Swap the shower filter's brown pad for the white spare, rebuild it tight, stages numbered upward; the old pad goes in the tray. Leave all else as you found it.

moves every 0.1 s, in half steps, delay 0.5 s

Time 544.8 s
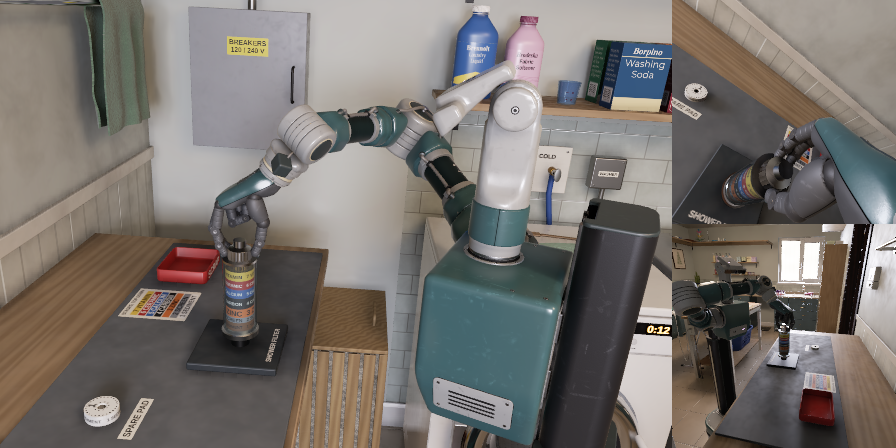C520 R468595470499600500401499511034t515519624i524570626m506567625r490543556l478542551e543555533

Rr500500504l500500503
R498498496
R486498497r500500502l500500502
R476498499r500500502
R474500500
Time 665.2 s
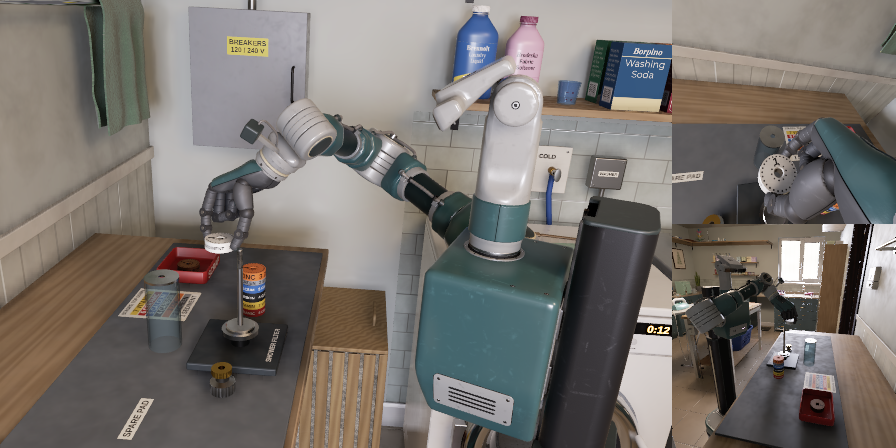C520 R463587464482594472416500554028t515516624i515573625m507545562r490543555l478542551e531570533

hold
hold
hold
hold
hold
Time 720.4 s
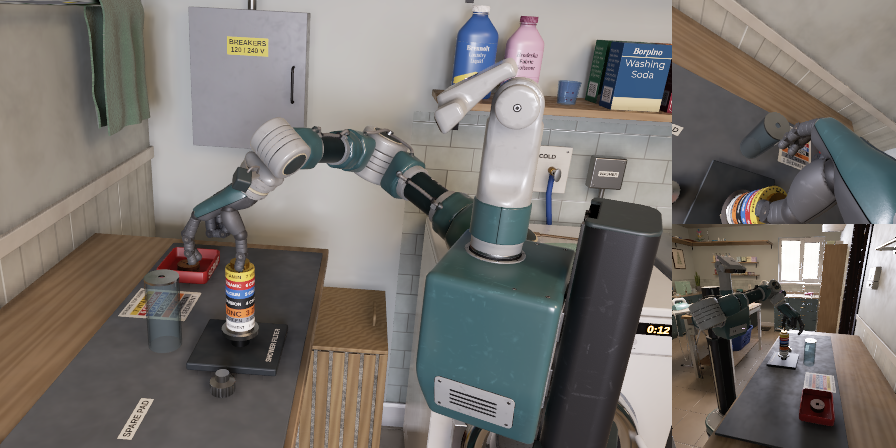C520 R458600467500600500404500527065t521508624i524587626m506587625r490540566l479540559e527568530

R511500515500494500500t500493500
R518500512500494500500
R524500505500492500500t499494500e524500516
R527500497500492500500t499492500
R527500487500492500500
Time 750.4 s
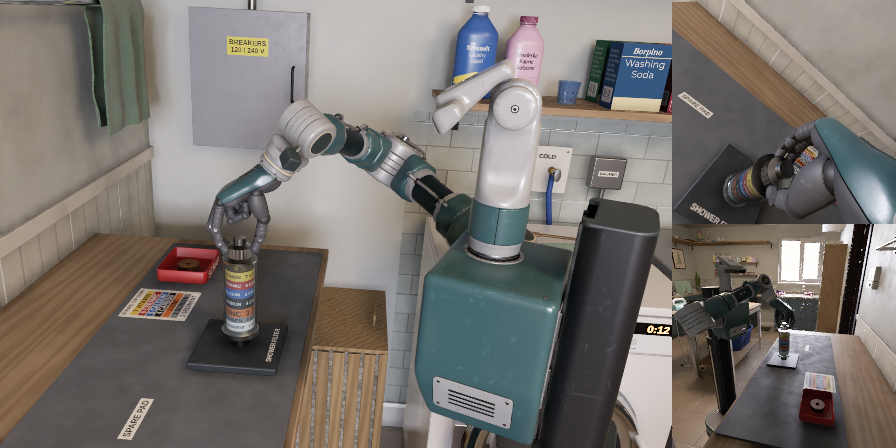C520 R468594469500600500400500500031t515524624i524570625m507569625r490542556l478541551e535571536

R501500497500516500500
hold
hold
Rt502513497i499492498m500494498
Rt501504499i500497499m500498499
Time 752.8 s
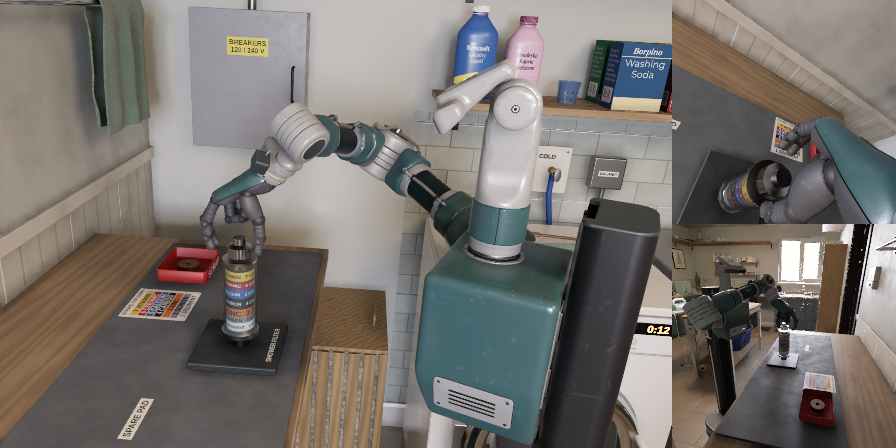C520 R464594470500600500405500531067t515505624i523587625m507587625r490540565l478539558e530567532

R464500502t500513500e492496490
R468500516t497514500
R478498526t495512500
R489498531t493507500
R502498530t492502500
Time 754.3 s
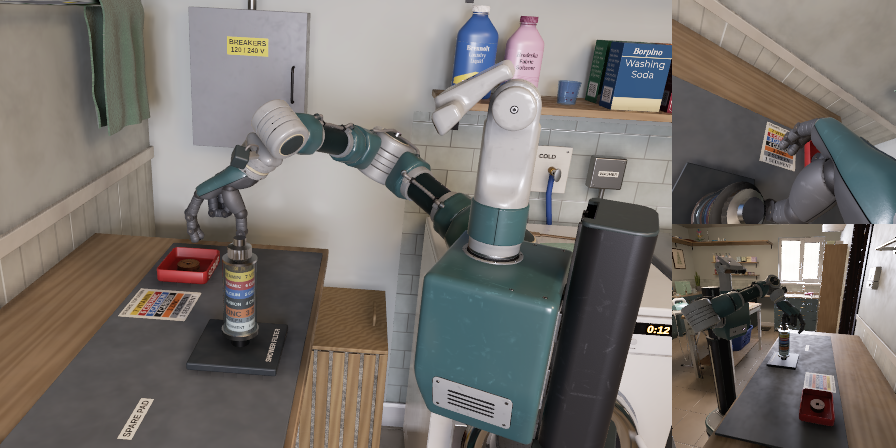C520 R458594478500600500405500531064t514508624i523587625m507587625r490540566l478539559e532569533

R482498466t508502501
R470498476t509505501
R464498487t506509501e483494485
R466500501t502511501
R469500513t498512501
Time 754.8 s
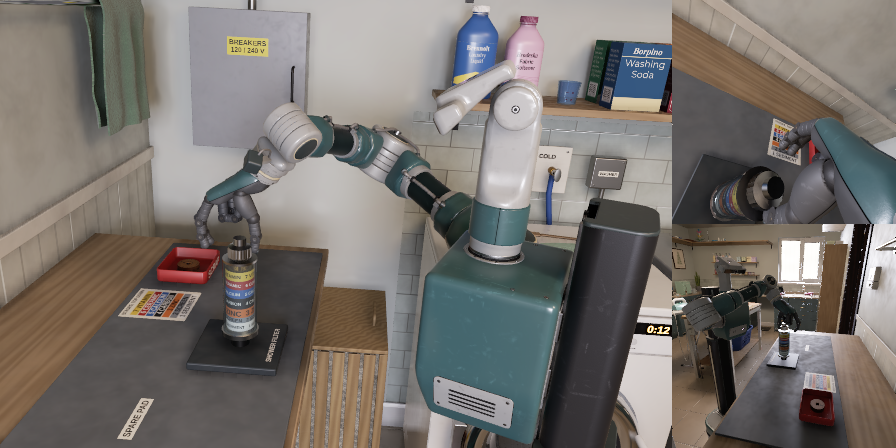C520 R463595472500600500405500531071t510502624i523587625m507587625r490540566l478539559e531568532

R477500523t496510500
R486500530t493508500
R499500533t492504500
R509500531t491500500
R519500525t493496500
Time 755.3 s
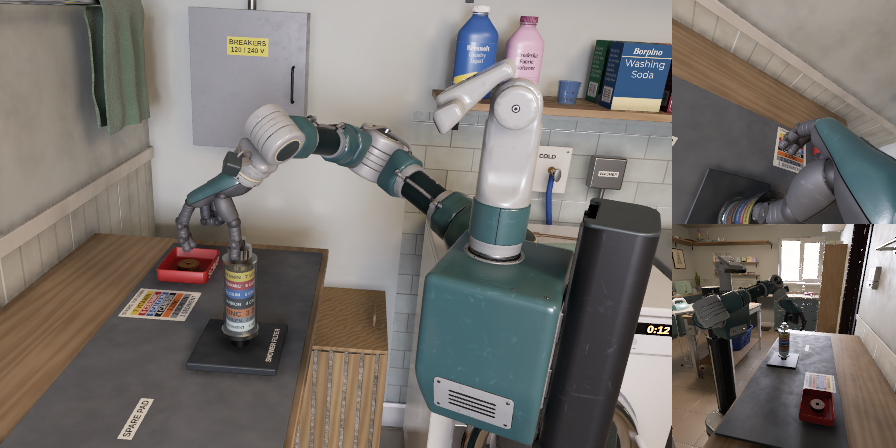C520 R455595468500600500405500531068t523505625i523587625m507587625r490540566l478539559e525567528

R524498516t498495500
R528498506t500494500
R531500496t502496500
R530500483t502497499
R526500474t503496499
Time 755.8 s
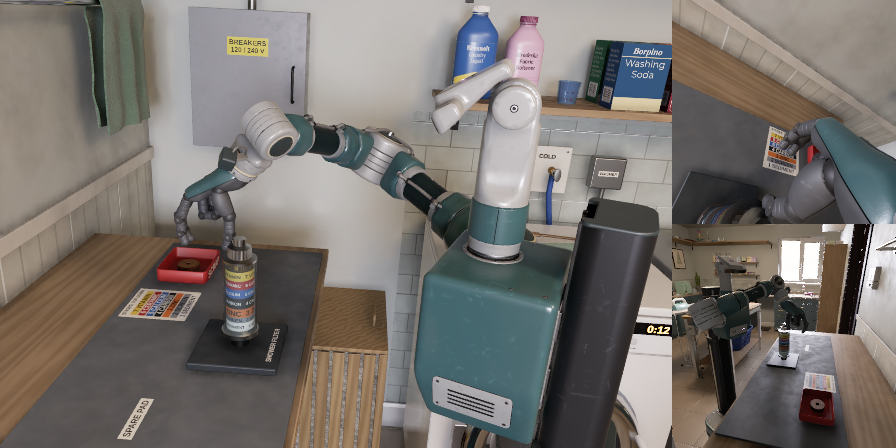C520 R455595476500600500405500531060t514513625i523587625m507587625r490540566l478539559e529569532

R516498465t504497500
R504498462e487486484
R491498463t506499501
R480498467t508502501
R471500477t508506501
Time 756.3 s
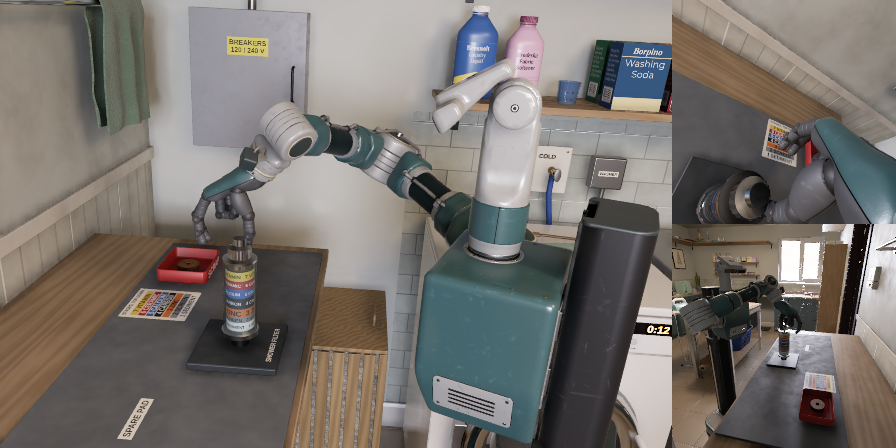C520 R462595476500600500405500531065t512508624i523587625m507587625r490540566l478539559e532569534

R465500489t506509501
R464500502t502512500
R469500513t499513500
R477500523t495511500
R486500530t493507500
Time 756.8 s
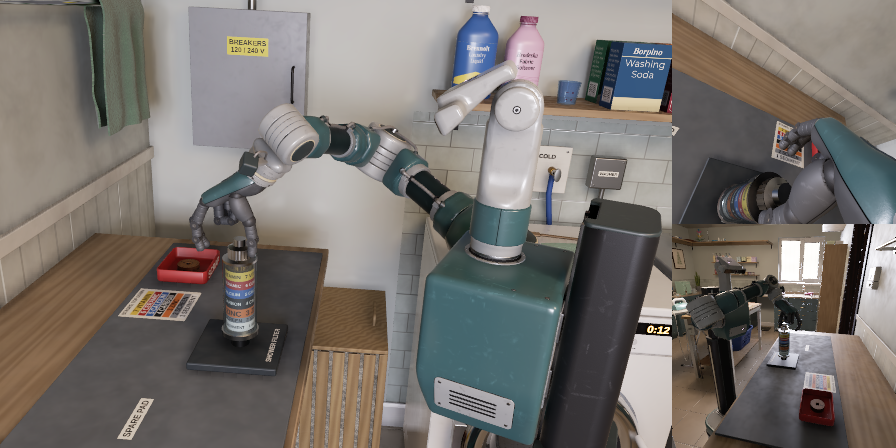C520 R460595468500600500405500530075t517498624i523587625m507587625r490540566l478539559e527566529

R496500532t492503500
R509500531t492500500
R519500525t494496500
R526498515t499495500
R530500505t501494500
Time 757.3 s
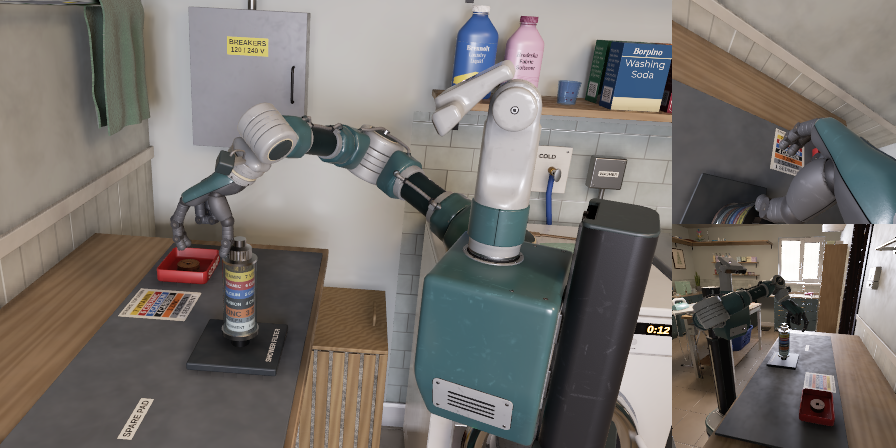C520 R453595471500600500405500531060t522512624i523587625m507587625r490540566l478539559e526568528

R531500496
R528500484t502496500
R525498472t502495500
R516498465t504495500e494486492
R507498465t505497501
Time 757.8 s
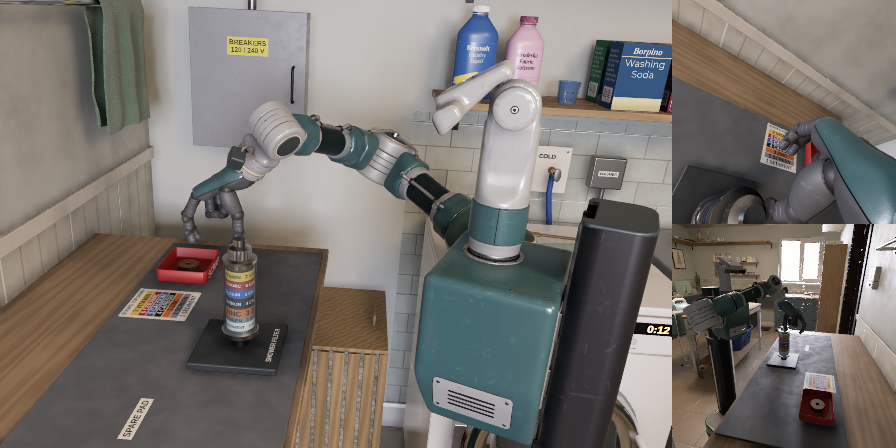C520 R457595478500600500405500531063t513510624i523587625m507587625r490540566l478539559e531569533

R499500472t506499501
Rt507502501
Rt507504501
Rt506506501
Rt505508501
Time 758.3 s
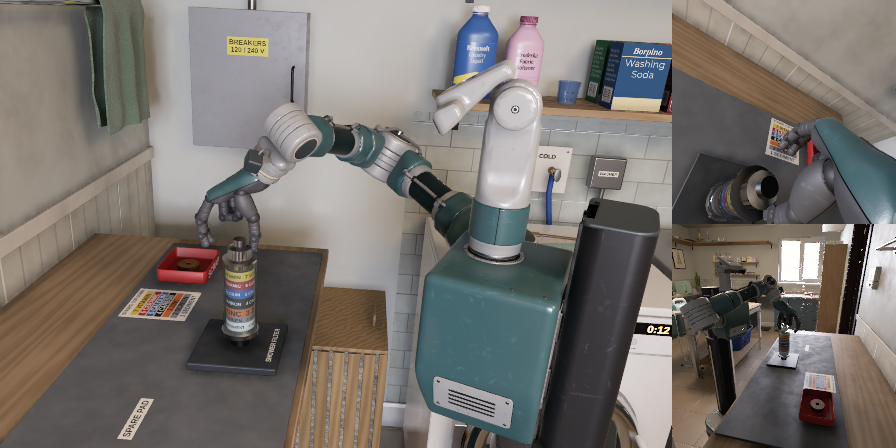C520 R463595473500600500405500531070t511503624i523587625m507587625r490540566l478539559e532567533

Rt504509500
Rt504510500
R489500485500498500500t504511500
R481498475500496500500t504512501
R470498476500494500500t503513501
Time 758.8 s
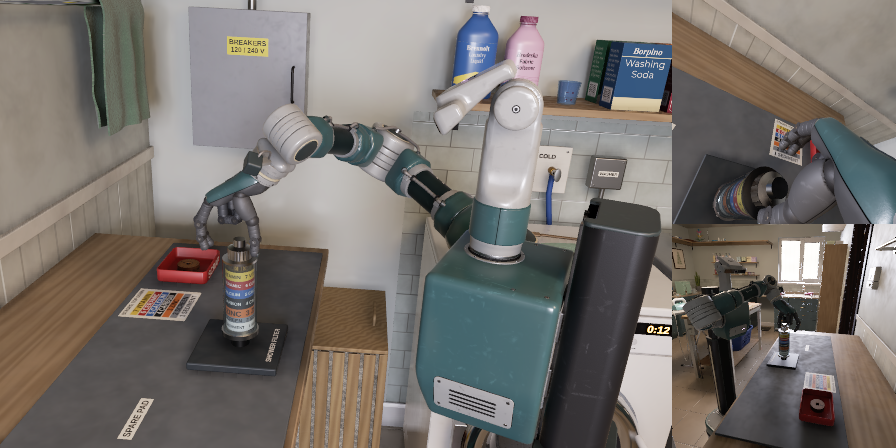C520 R463595471500600500405500531072t515500624i523587625m507587625r490540566l478539559e531567532

R463498485501496502500t502514500
R464500498501496502500t498515500
R469500509500494500500t495512500
R475500519500492500500t494507500
R483498522500492500500t493501500
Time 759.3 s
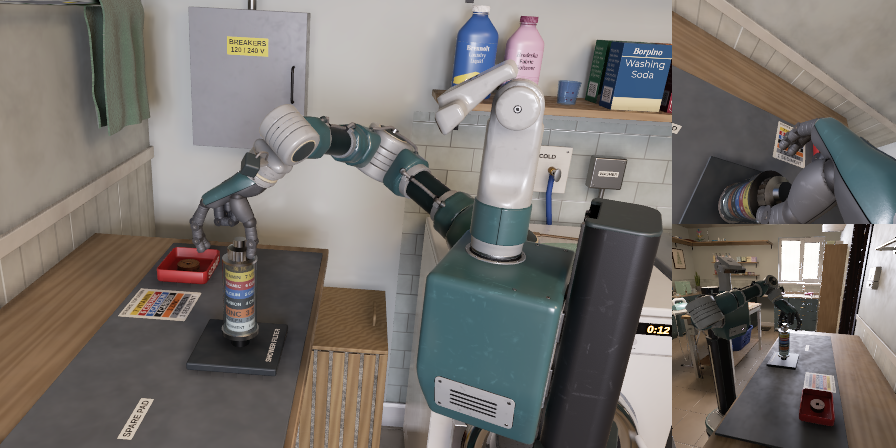C520 R461595468500600500404500528072t518501624i523587625m507587625r490540566l478539559e529567530

R495498524501494502500t496495500
R503500523501494502500t498492500
R513500521500494500500t500492500
R520500516500494500500t501494500
R527500508500492500500t500493500
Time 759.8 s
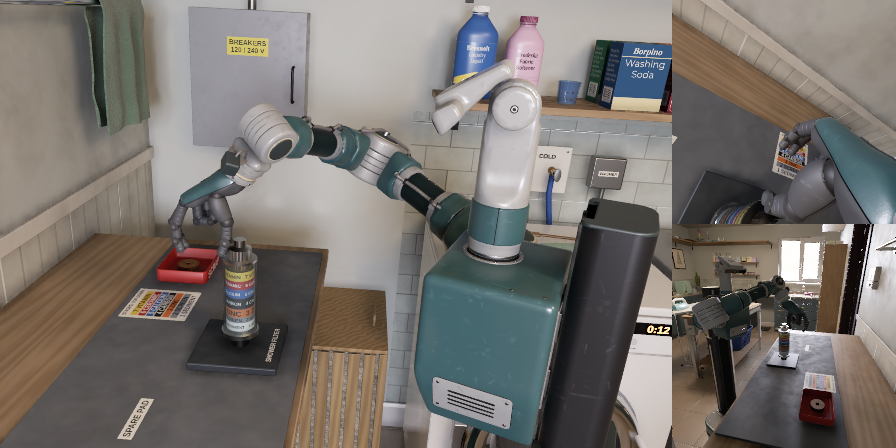C520 R453595471500600500403500522056t516516624i523587625m507587625r490540566l478539559e526569529

R532498498500494500500t501494500
R531498487500494500500t501494500
R528500478500494500500t502494500
R520500470500494500500t503494500
R512500462500494500500t505496500e492492492
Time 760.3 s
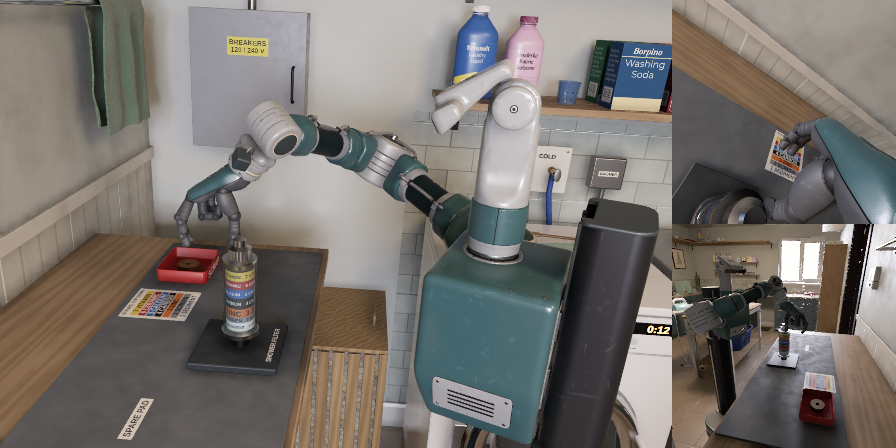C520 R456595476500600500401500517063t514509624i523587625m507587625r490540566l478539559e532571534

R501498461500494500500e486490486
R491498463500494500500t507501500e480494484
R480500467500494500500t506505500e478498483
R472500475500494500500t505508500
R466498486500494500500t502510500
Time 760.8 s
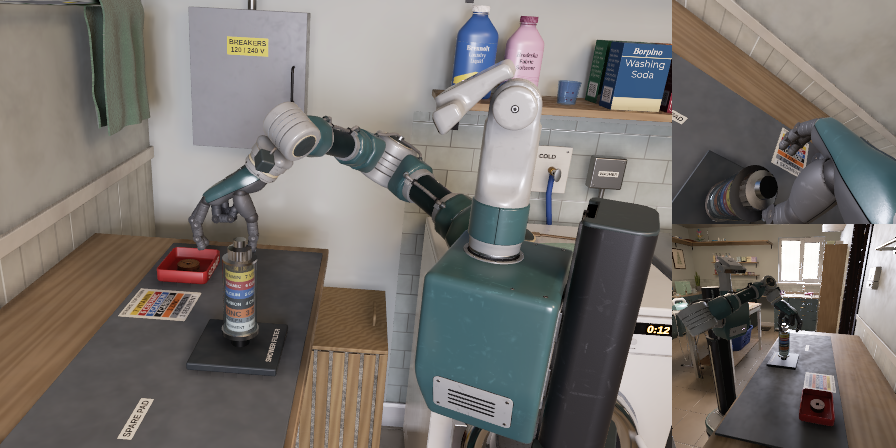C520 R462595473500600500401500512069t511503624i523587625m507587625r490540566l478539559e533571535

R467498494500494500500t498510500
R484500483501494502500t495509500
R507500469501494502500t494507500
R538498471500494500500t494504500
R561498490500494500500t497498500
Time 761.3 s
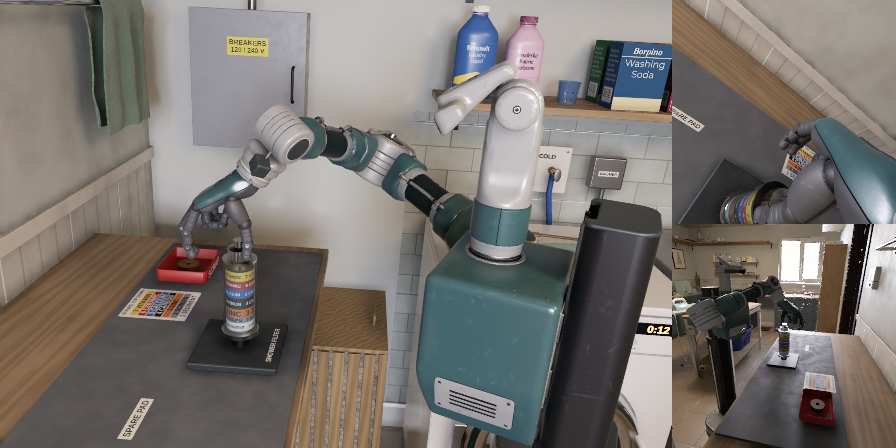C520 R459595465500600500400500505072t521501624i523587625m507587625r490540566l478539559e528570531

R562498528500494500500
R547500556500494500500t500496500
R523500545
R506500515
R498500496
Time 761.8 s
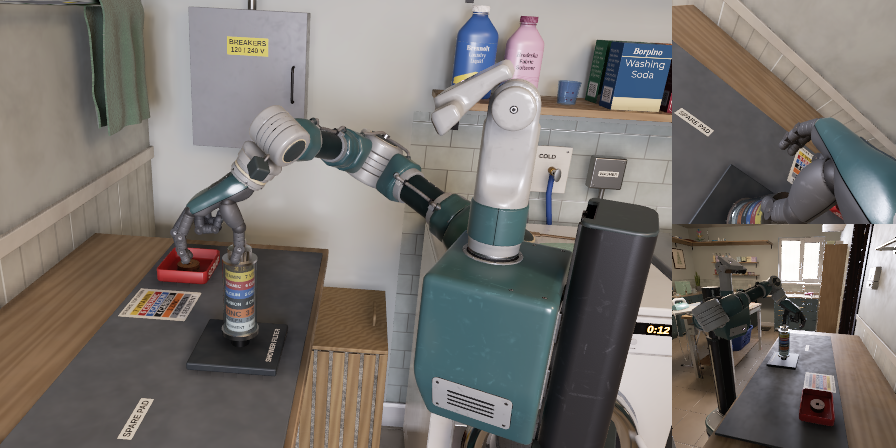C520 R462595460500600500400500499062t515510624i523587625m507587625r490540566l478539559e528570531

hold
Rt500505500i500497500m500497500
R503498497t500507500i500495500m500495500
hold
Rt500505500i500495500m500495500
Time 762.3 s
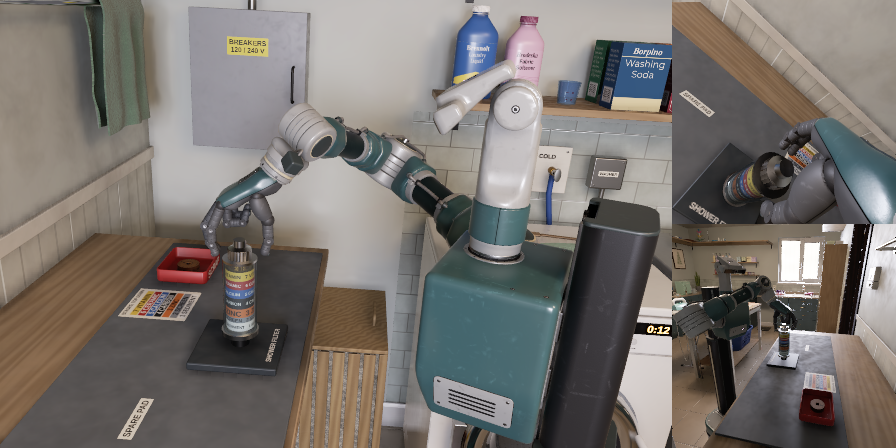C520 R468595469500600500400500497066t515507624i523587625m507587625r490540566l478539559e536572537

R500498496t500504500i500495500m500495500
Rt500504500i500495500m500495500
Rt500504500i500495500m500495500
Ri500495500m500495500
Rt500503500i500495500m500495500
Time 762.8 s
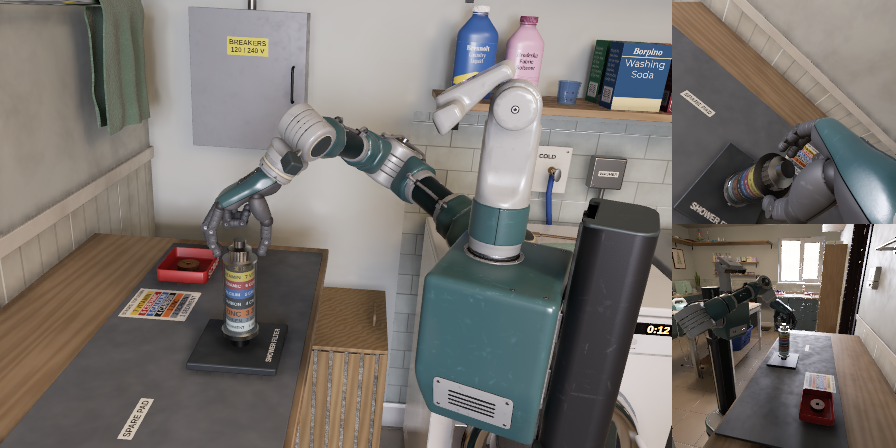C520 R468595469500600500400500497054t515513624i523582625m507582625r490540566l478539559e535572537

Rt500503500i500495500m500495500
R501500497500502500500t500503500i500495500m500495500
R501500497500514500500t500503500i500495500m500495500
R501500497500530500500t500503500i501500500m500501500e493478488
R503500497502546499500t500504501i500501500
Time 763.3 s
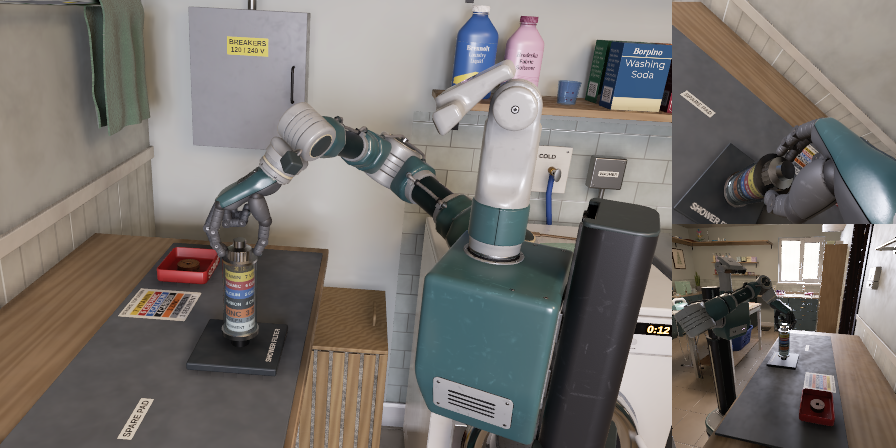C520 R468595469500600500400500497042t515518624i523575625m507575625r490540566l478539559e535572537

R503500497502556499500t500505499i500496499m499496499
R500500496500560500500t501517496i499489498m499489497r500500497l501501498
R498500496500562500500t503528491i498483496m499484495e478454462
R500498496502562499500t505531490i498484496m500485495r500500497l501501497e492426454
R500498494502562499500t506532489i498483495m500485495r500500497e501410445
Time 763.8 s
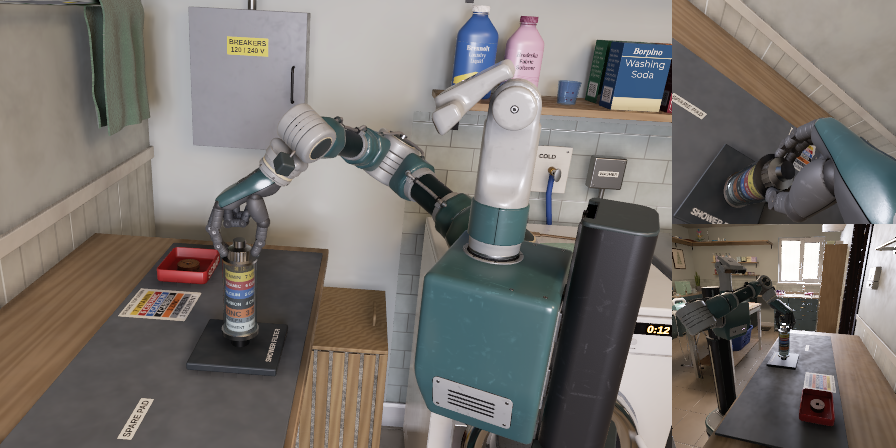C520 R468595469500600500401500511035t515521624i524571626m507571625r490540566l478539559e534570536

R500498494500562500500t506532489r500500497l500500498e507408439
R500500496500562500500r500500497l500500498e508412432
R498500496500562500500m499485494r500500497l500500498e503428429
R498500494499562498500e499442429
R498500496499562498500t507532489r500501497l500501498
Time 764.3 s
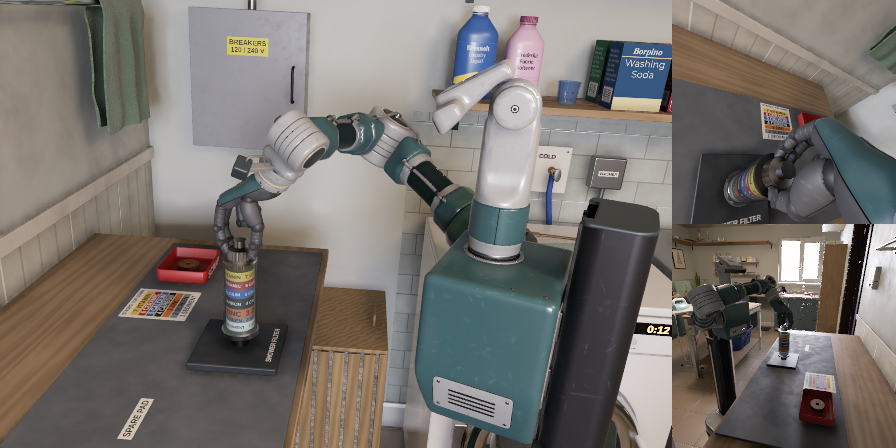C520 R468595469500600500421500561030t513523624i524568625m506568625r490540563l479540557e529558527

R498500496500562500500e478482448
R498500496500562500500e482480447
R498500496499562498500i497483495r500501499l500501498e485478443
R498500496499562498500e488480440
R498500496500562500500e488486444
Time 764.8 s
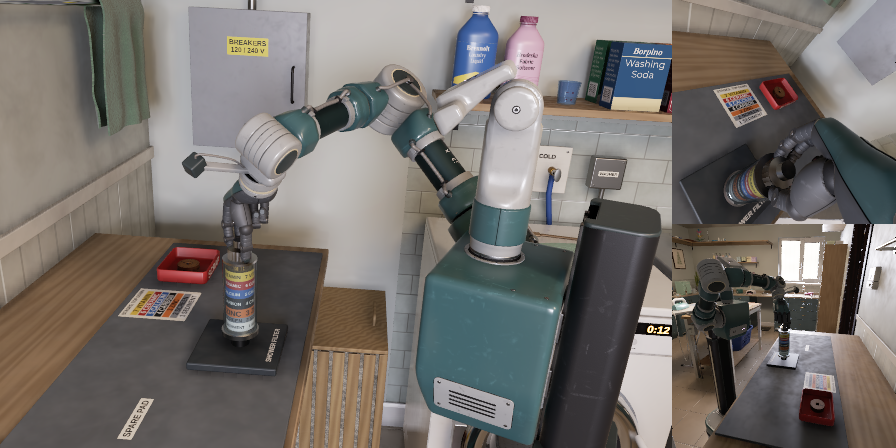C520 R468595469500600500470500596030t513524624i525568625m506568625r490540559l479540554e530536506

R498500496500562500500t508532489r499501499
R498500496500562500500
R498500496499562498500
R498500496499558498500
R497500497498542501500
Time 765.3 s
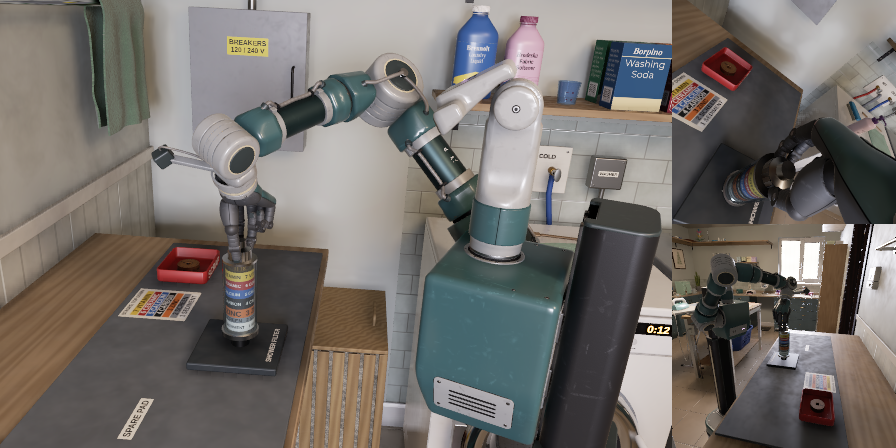C520 R468595469500600500520500598030t513524624i524568625m506568625r490541557l478542551e527532495

R499500498498524501500
R499500498500516500500t511532489m500484494r500501500
R498500496500514500500
R498500496498512501500
R499500498498512501500
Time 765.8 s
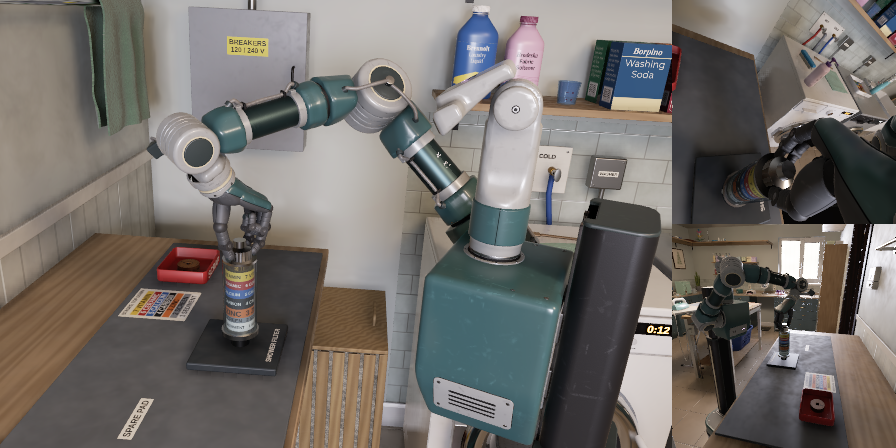C520 R468595468500600501568499573030t512524624i524568625m505568625r490542556l478542551e521534487

hold
Rt512532488i496482494
hold
hold
Rt507517496i499491498m500492497
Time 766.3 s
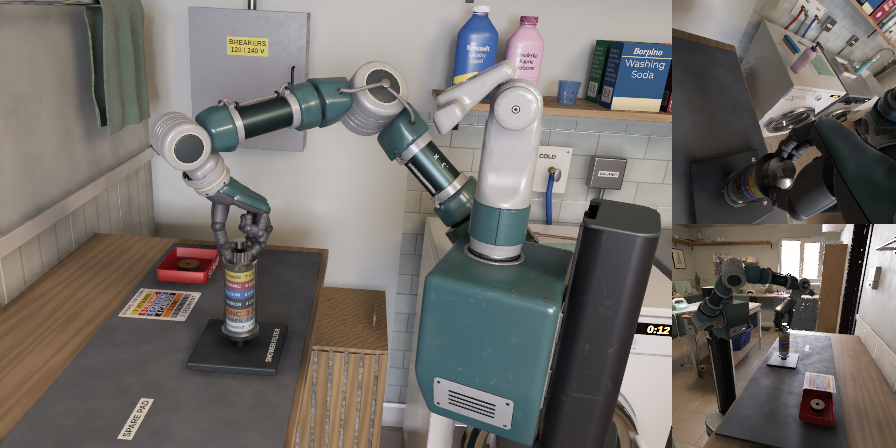C520 R468595468500600501576500565030t512524624i525568625m506569625r490543556l478542551e520535487

Rt499500500i501500500m500499500
Rt500499500i501501500m500501500
Rt500499500i500501500m500501500
Rt501498500i500502500m500502500
Rt501498500i500502500m500502500
Rt503492500i500508500m500508500r500499502l501498502
Rt503491500i499510500m500512499r500498506l500499502
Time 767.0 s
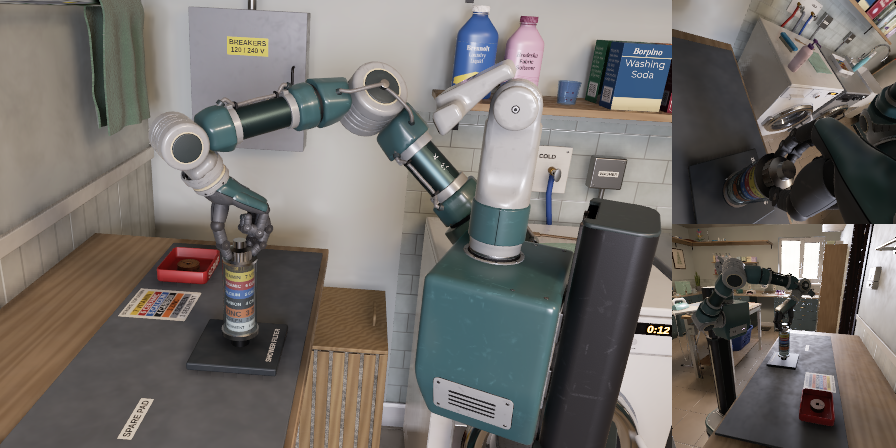C520 R468595468500600501577500564031t511523624i524569626m506569625r490543556l478542551e520535487

Rm500508499r500499505l501498506
Rt502497500i499503499r500499503l500500504
Rm500499500r500500502l500499502
Rr500500502l500500502
R501500497500496500500r500500502
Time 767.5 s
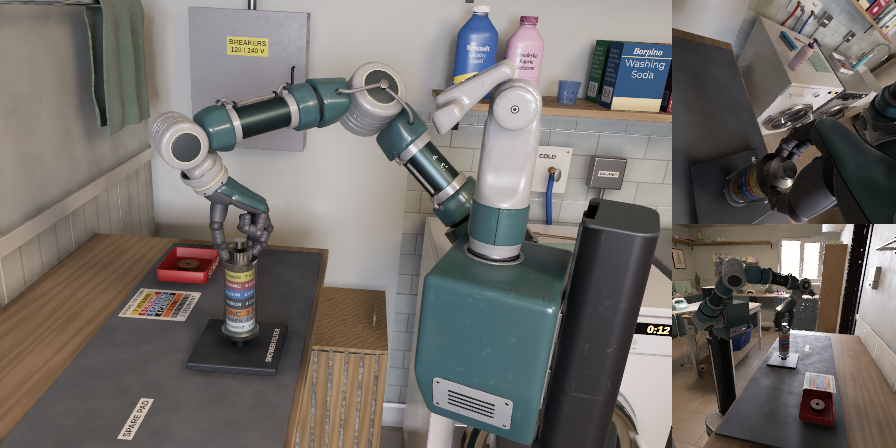C520 R468595469500600500577500563039t512519624i525573626m506574626r490543557l478542551e520535487

R501500497500488500500r500500502
R501500497500478500500r500500502l500500502
R502498499500470500500
R502498499500466500500e511488500
R501498497500466500500r500499501l501499501
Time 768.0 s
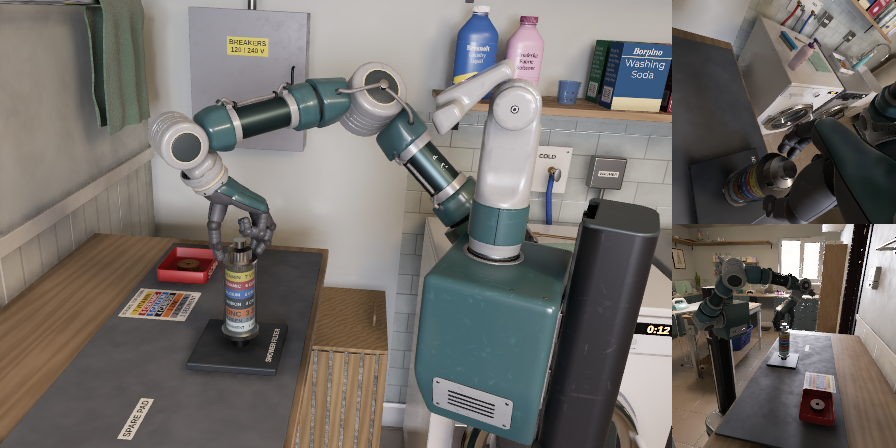C520 R468595468500600500577500564053t515513624i523580625m506581625r490541563l478540557e520535487

R503498497500466500500
R501500497500466500500
R502500499501464502500
R501500497501464502500
R501498497500466500500
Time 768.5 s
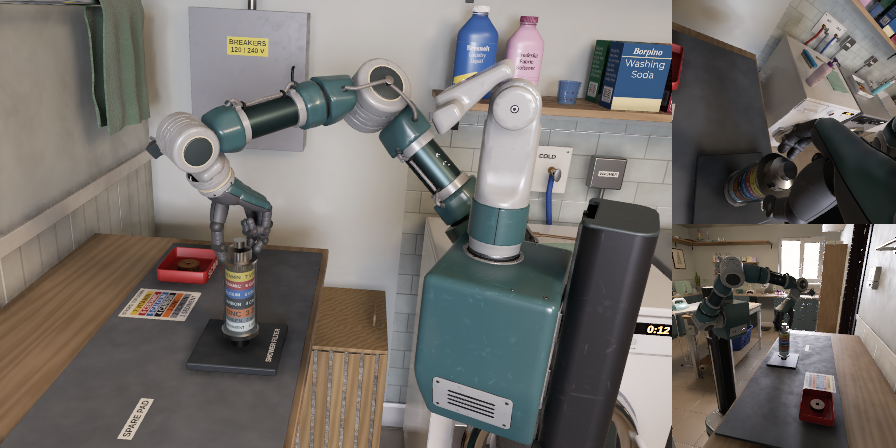C520 R468595469500600500560500580053t515513624i523580625m506581625r490541565l478540559e522534488

R501498497500466500500
R501498497500464500500e516494513
R501498497500464500500
R503498497500466500500
R501500497501466502500
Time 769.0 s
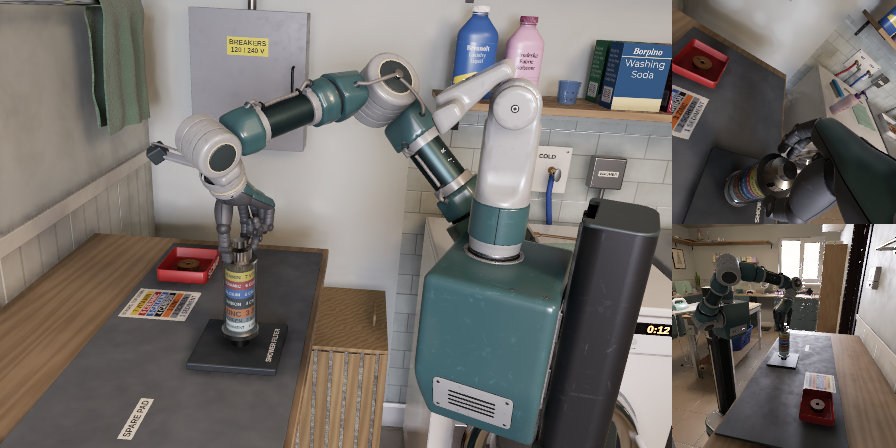C520 R468595469500600500533500595053t515513624i523580625m506581625r490540566l479539560e525532491

R501500497501466502500
R501500497500466500500
R501498497498466501500
R501498497498464501500
R501498497500468500500e516500522
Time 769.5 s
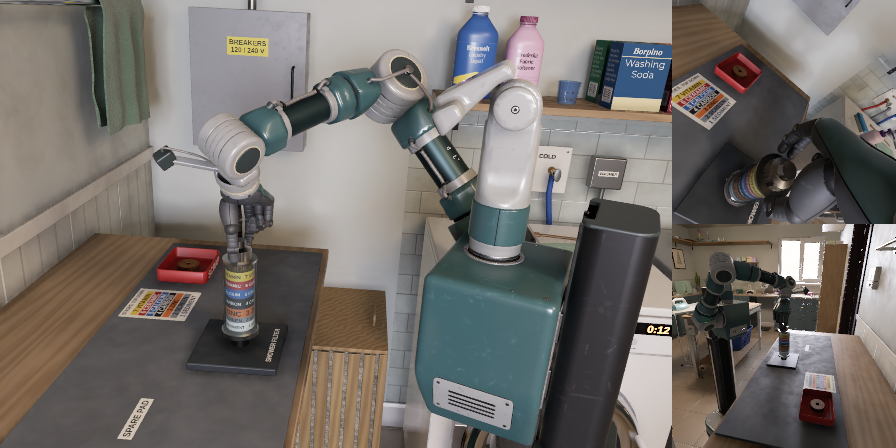C520 R468595469500600500502500600053t515513624i523580625m506581625r490540566l479539560e529530495

R501500497500474500500
R500500496500482500500
R501500497
hold
hold
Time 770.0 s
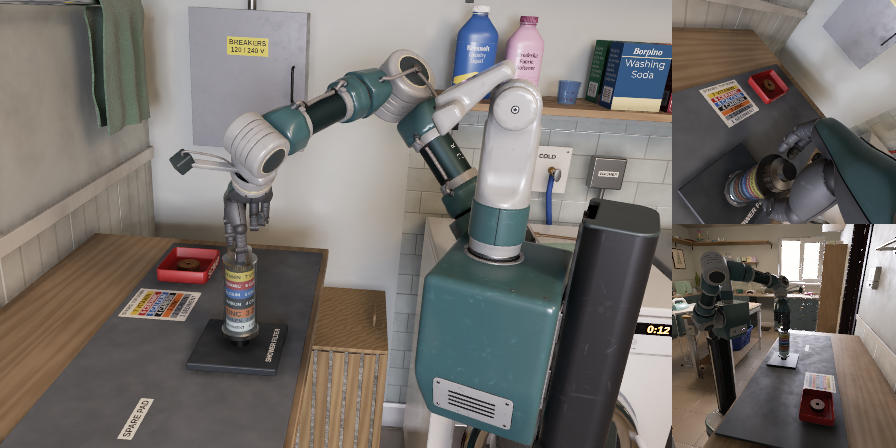C520 R468595469500600500470500595053t515513624i523580625m506581625r490540566l479539560e533531501

R503500497t500503500i500497500m500498500
R506500498t500505500i500495500m500495500
Rt500505500
Rt500504500i500496500m501495500
Rt500504500i500496500m501495500
Ri500496500
